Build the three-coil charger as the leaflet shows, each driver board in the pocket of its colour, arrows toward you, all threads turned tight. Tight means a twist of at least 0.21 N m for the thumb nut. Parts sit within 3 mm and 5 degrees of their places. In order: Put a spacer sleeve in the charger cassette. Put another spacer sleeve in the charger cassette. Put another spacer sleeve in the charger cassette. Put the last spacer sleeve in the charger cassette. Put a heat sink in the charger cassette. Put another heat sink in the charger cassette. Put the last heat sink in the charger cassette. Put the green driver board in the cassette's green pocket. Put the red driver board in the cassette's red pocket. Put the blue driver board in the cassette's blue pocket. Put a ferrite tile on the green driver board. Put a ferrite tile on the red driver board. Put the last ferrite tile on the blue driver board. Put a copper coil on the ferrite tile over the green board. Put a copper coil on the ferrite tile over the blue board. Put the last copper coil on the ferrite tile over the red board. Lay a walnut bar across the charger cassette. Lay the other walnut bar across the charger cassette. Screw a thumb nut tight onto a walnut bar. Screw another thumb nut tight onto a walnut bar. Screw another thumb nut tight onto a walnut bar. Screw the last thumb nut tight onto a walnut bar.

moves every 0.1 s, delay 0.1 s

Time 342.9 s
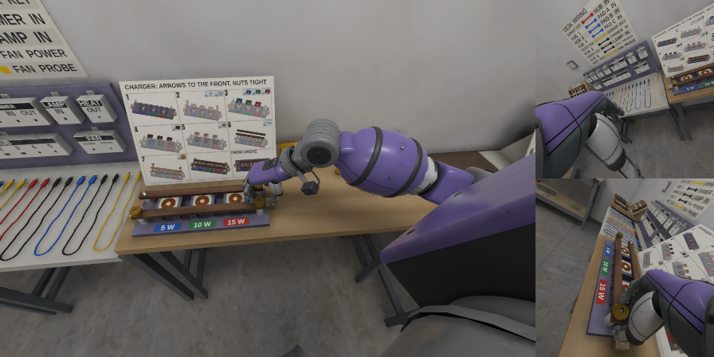C549 R500608331499600500404500527033t516525624i525576626m506569625r490541566e592570301 L404532218500600500553500415096t515512623i521394624m504394625r487393622e418530138 E468549

R471499500
R485499486i500499500m500501500
R495500479m500501500
R491500476t505502500
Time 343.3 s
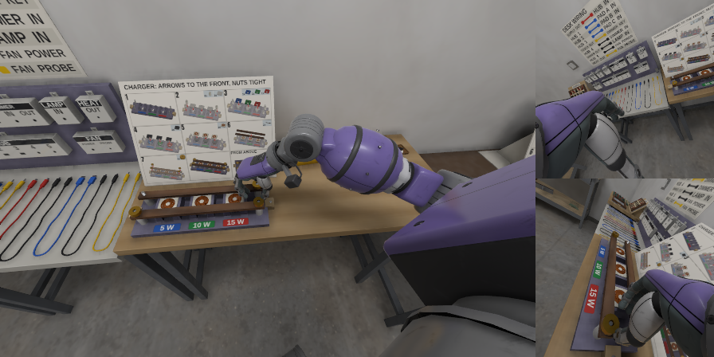C549 R492608330500600500404500527032t508522624i524569625m506569625r490541566e585575302 L404532218500600500553500415096t515512623i521394624m504394625r487393622e417530138 E468549

R493500478t510505500
R504500483t513511500
R513500496t509512499
R513500512t501503500
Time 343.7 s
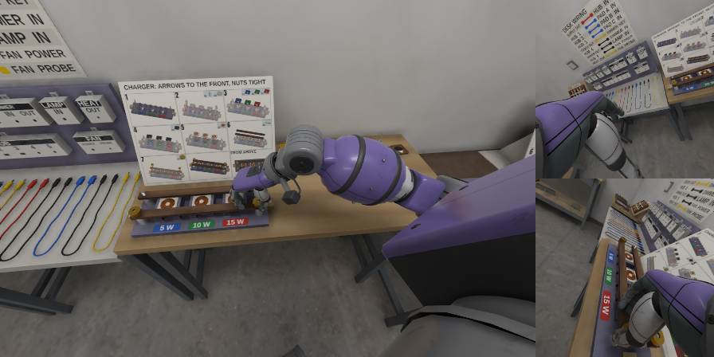C549 R492608322500600500404500527030t517524624i524569625m506569625r490541566e588575301 L404532218500600500553500415096t515512623i521394624m504394625r487393622e418530139 E468549

R508500517t497499500
R503500510
hold
hold
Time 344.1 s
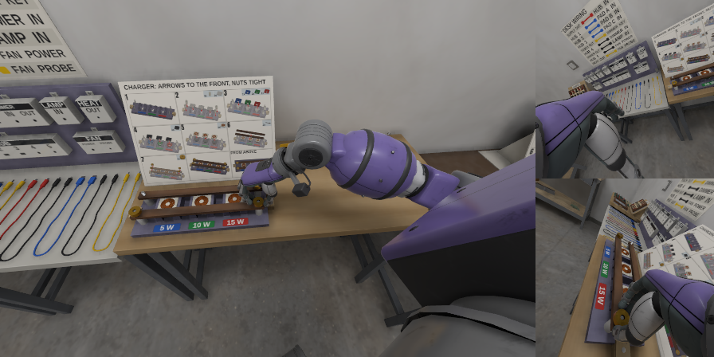C549 R495608327499600500404500527029t515525624i524569625m506569625r490541566e589573301 L404532217500600500553500415096t515512623i521394624m504394625r487393622e417530138 E468549

hold
R500501499t500505500i500496500m500495500
R500501498
R500501498t500505500i500496500m500495500
